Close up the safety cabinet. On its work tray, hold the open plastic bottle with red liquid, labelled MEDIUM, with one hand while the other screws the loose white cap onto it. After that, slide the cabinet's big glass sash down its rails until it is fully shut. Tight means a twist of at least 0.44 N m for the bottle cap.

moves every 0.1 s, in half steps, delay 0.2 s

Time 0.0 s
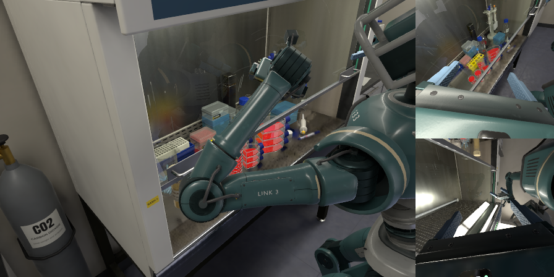C531 R632580491408508461539522411110e680648491 L539572430506550586589537472110e491596353

hold
R500504500 L500504500
R500512500e500512500 L500512500e500512500
R500522500e501524502 L500522500e501524502
R500532500e501534502 L500534500e499534503
R500542500e499542498 L500544500e501542497
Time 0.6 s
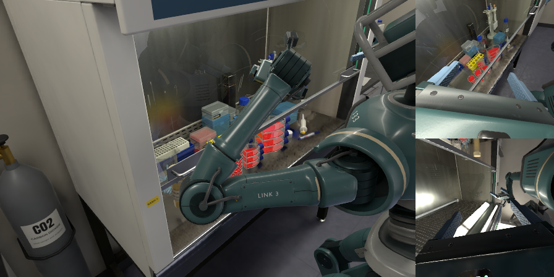C531 R632582491408508461539522411110e679649491 L539574430506550586589537472110e491597353

R500554500e496550493 L500552500e502550492
R500552500e496550493 L500550500e501550494
R500542500e500542500 L500542500e500542500
R500542500e501542502 L500542500e500542500
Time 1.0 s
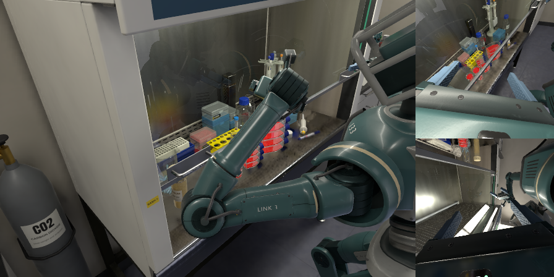C531 R632591491408507461539522411110e679658491 L539584430506550586589537472110e491606352

R500542500e501542502 L500544500e500544500
R500544500e500542500 L500544500e500544500
R500542500e500542500 L500542500e500542500
R500540500e501540502 L500540500e501540502
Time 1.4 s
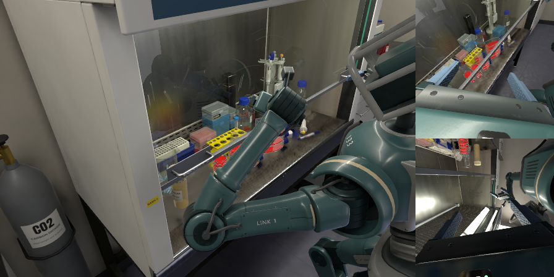C531 R632602491408508461539522411110e679670490 L539595430506550586589537472110e491618352

R500540500e501540502 L500540500e499540503
R500542500e500542500 L500540500e500542500
R500540500e500542500 L500540500e500540500
R500542500e500542500 L500542500e500542500
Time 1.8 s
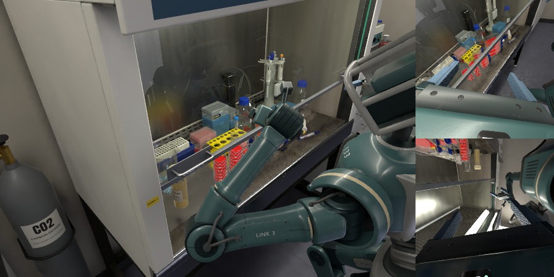C531 R632610491408508461539522411110e679677490 L539602430506550586589537472110e491625352

R500542500e500542500 L500542500e500542500
R500542500e500542500 L500542500e500542500
R500540500e500540500 L500540500e500542500
R500538500e501538502 L500538500e500540500
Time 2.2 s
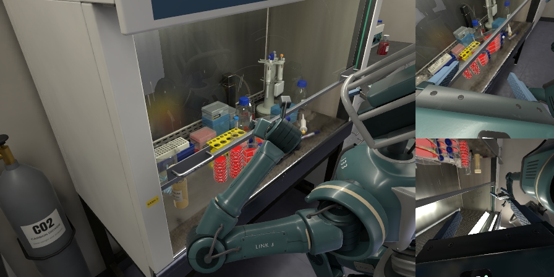C531 R632620491408508461539522411110e679688490 L539612430506550586589537472110e491636352

R500532500e504534507 L500532500e499534506
R500520500e505524508 L500520500e498524508
R500508500 L500508500
hold
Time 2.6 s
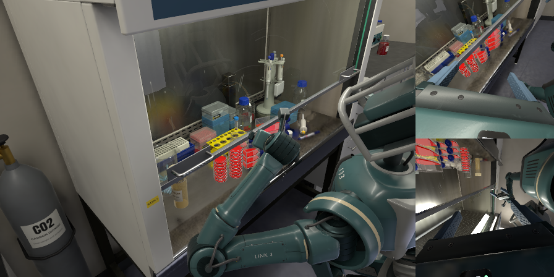C531 R632627491408508461539522411110e680695491 L539619430506550586589537472110e491643353

hold
hold
hold
R500500500496496501460 L500512507499504496490
R500498500488490500460 L501526516497508492500
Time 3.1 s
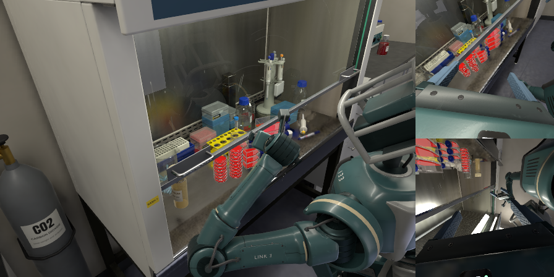C531 R632627491408508461539522411110e680695492 L539619430506550586589537472110e491643353

R500496500479482502460 L504546531498512487500
R503494501471474503462 L508564545498518479500
R501490504459468503500 L511582560504522473500
R498486508450466504500 L513592571509524470500
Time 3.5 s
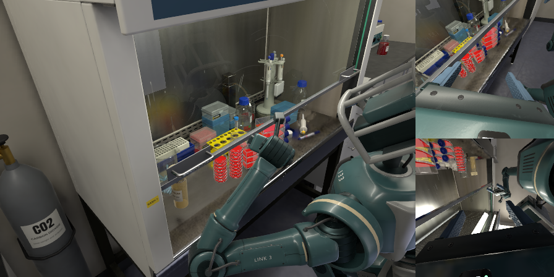C531 R632626491412502452548512413083e679696491 L540626435516551585589530466100e491653353

R496484512447466506500 L513598575518522469500
R492484517445468507500 L509596575524516467500
R488486522442472507500 L505596573530510469500
R484488527439478506500 L502594573532504469500
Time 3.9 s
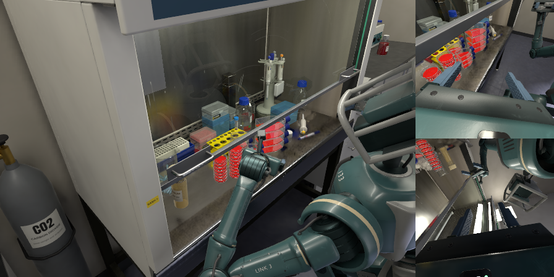C531 R632623493427478435568485429058e675700489 L543646449540537584587513453100e500678352

R481492529438482507500 L503584563529500471500
R479496530438484507500 L502572551523496473500
R478500531437488506500 L501552535516496480500
R477502534437492506500 L502532521510496489500
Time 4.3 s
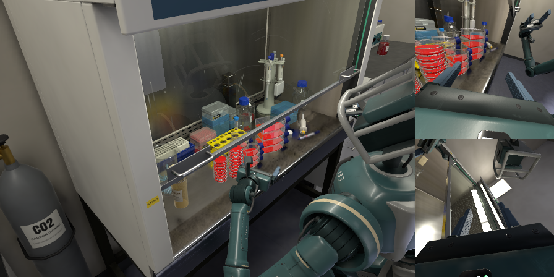C531 R628620498440446441580462454058e670707480 L544665463548508588588504452100e516700351

R478506536435494507500 L501514509504498495500
R480510539434496505500 L499504503
R485512543435498502500
R489516548437498498500
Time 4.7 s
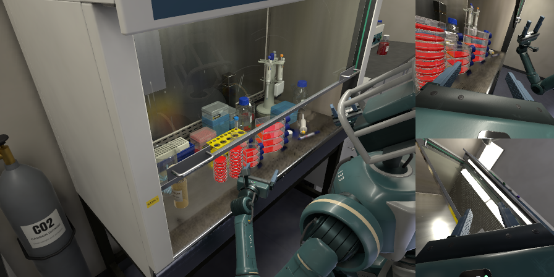C531 R624621505446423466584450477058e669713470 L545670467546499589589500454100e521704351

R491520552435498495500
R493522555435496492500
R494526559436496490500
R493530562436498487500
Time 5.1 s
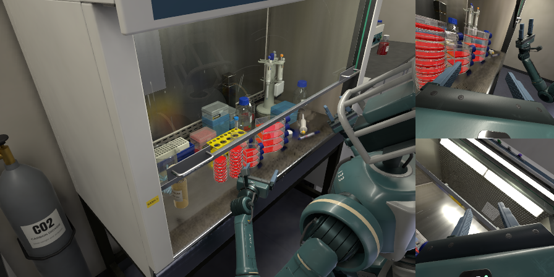C531 R621624515445416504584446505058e673716457 L545670467546499589589500454100e521704351

R489532560437498484500
R484532559437498481500
R478534558438500479500
R475536553439502476500
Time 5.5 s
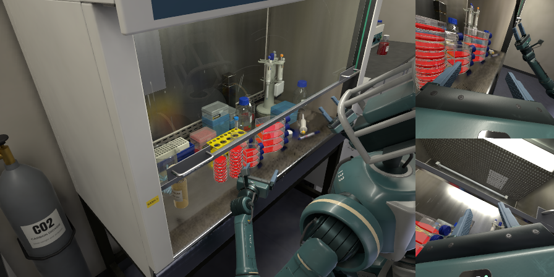C531 R619630528437432539578447533058e690708455 L545670467546499589589500454100e521704351

R471540543440502477500
R471544533439502480500
R474548519437500484500
R478550507438498486500
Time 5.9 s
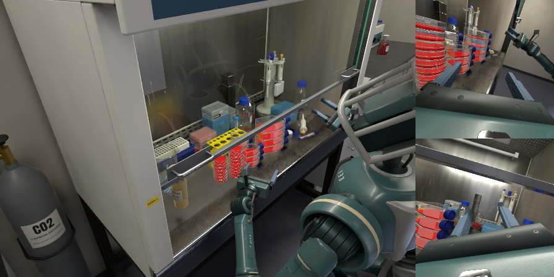C531 R612639539428472564569458559058e715676471 L545670467546499589589500454100e521704351

R480546494443496490500e506438532
R482540483448494494500e495476522
R487526477456492498500e496494512
R490516478467490500500e497500507
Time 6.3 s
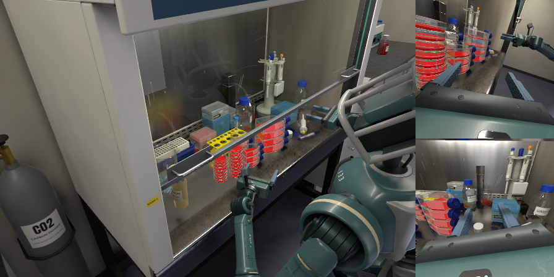C531 R608648540426505567565478573058e717662478 L544670467546499589589500454100e521704351

R493510483477492501500e499504503
R498506489486494500500e500504500
R498502494494498502500e497504499
hold
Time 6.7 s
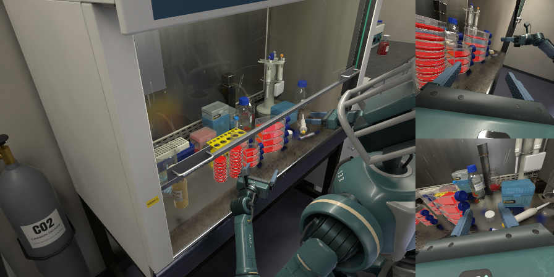C531 R606652536422523559560497580058e716662479 L545670467546499589589500454100e521704351

R500500500500500500500
hold
hold
R494496509502500506500
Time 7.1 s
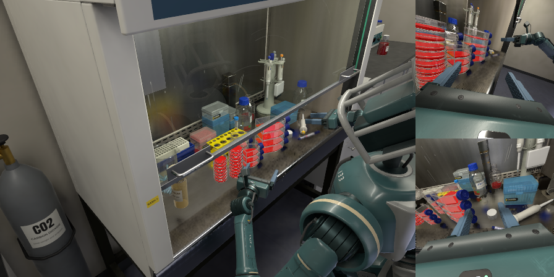C531 R606653535422524557559500581058e716662479 L545670467546499589589500454100e521704351

R486490519505498511500
R473484532507498517500
R465482542510500522500
R458480549511500524500
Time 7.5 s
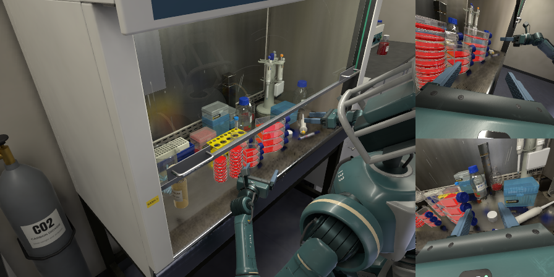C531 R604651538420518557558501581058e715662482 L545670467546499589589500454100e521704351

R456482550511498524500e468494545
R459486546508498519500e466494544
R463490541505500516500e463506539
R466492539505500511500e463514534
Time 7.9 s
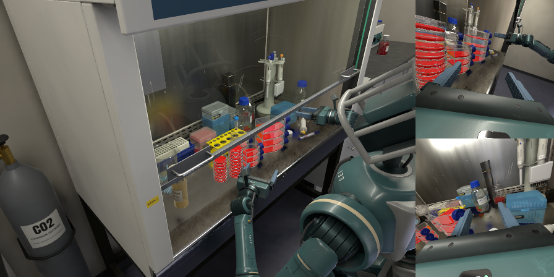C531 R595647548418500557557505582058e708660492 L545670467546499589589500454100e521704351

R464496540504500509500e459522532
R460498545503502508500e452532532
R451500553503504505500e435542536
R442504562e423542539
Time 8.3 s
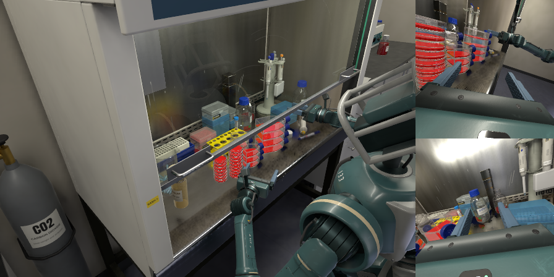C531 R587646557419492558557507582058e699665499 L545670467546499589589500454100e521704351

R430508572499504498500
R422514582497506492500
R418522587495510484500
R420528586490510478500
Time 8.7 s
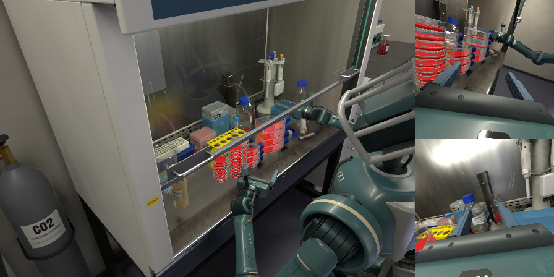C531 R574646572421491560560507580058e680670508 L545670467546499589589500454100e521704351

R430530575489510476500
R445528562490510478500
R461522542491506482500
R474514526494504487500
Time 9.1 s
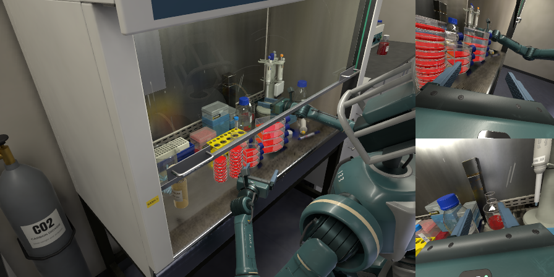C531 R559652589425506566566502575058e661663516 L545670467546499589589500454100e521704351

R489508512
hold
R501502502
hold
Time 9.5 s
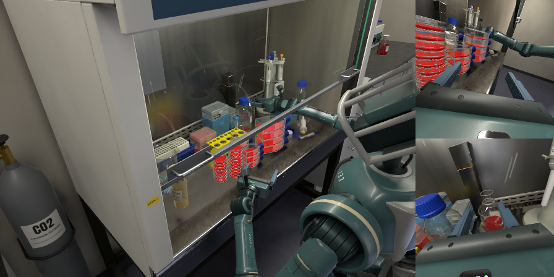C531 R554654594427514567568500573058e656660517 L544670467546499589589500454100e521704351

hold
R495500503
R489500512
R479498526
R468498538500502500500
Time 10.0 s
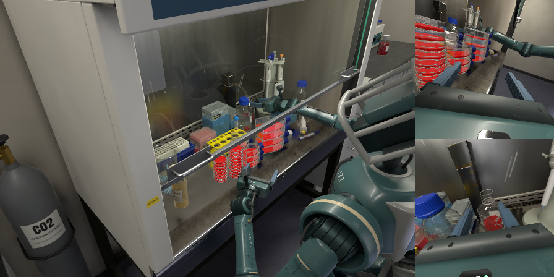C531 R554655595427514567568500573058e654660517 L545670467546499589589500454100e521704351

R463500541
R464500540
R478496531
R488496518
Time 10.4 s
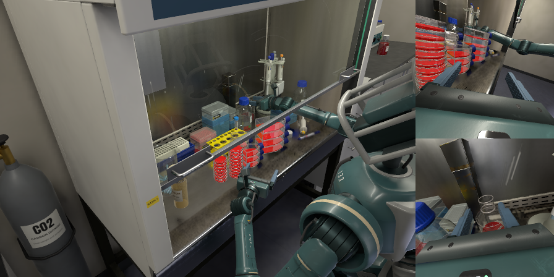C531 R547655603428514568568500573058e641655518 L545670467546499589589500454100e521704351

R496498508500502500500
hold
hold
R500502500500500500468
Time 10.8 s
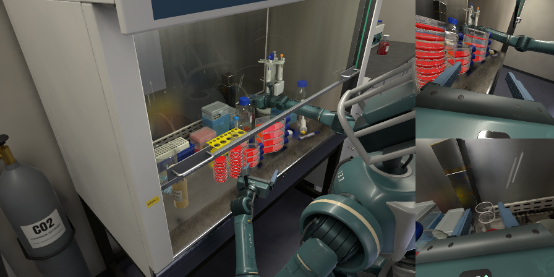C531 R544654607428514568569500572058e637652517 L545670467546499589589500454100e521704351

hold
hold
hold
hold
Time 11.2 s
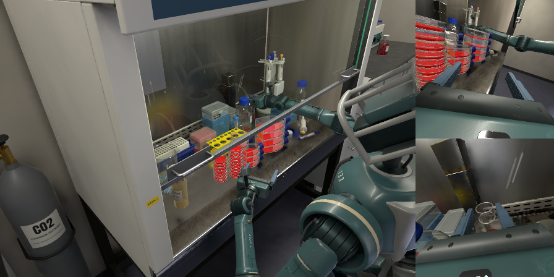C531 R544654607428514568569500572040e637652517 L544670467546499589589500454100e521704351

hold
hold
R500500500500500500493
R500500500500500500504
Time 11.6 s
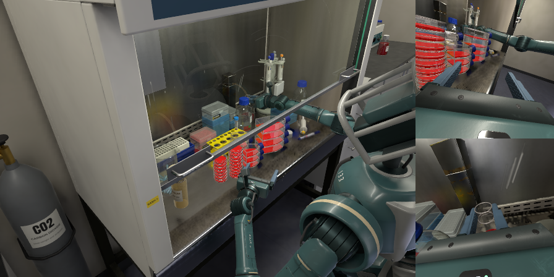C531 R544654607428514568569500572033e637652517 L545670467546499589589500454100e521704351

hold
hold
hold
hold
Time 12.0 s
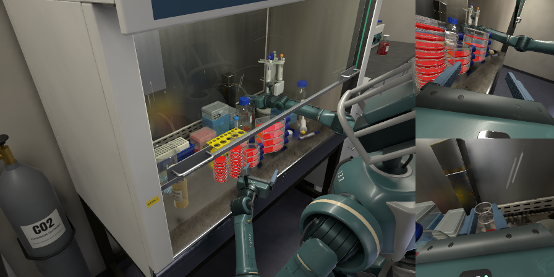C531 R544654607428514568569500572033e637652517 L545670467546499589589500454100e521704351

R503492493501498502500
R509484485501496502500
R520478468501492502500
R529478450501486502500
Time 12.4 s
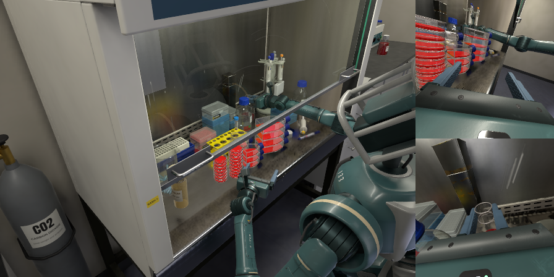C531 R545653605427513567568500573033e640653518 L545670467546499589589500454100e521704351

R539478429500480500500e596492504
R547476412500476500500e609484498
R553478403500476500500e610484490
R558482402500478500500e608482482
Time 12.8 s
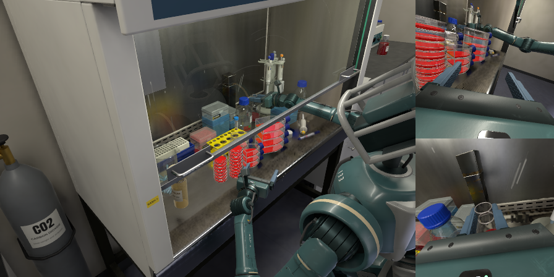C531 R552649594421513560560500580033e653653518 L544670467546499589589500454100e521704351

R563484406500480500500e605480474
R569486412500484500500
R574490416500488500500
R579492420500490500500
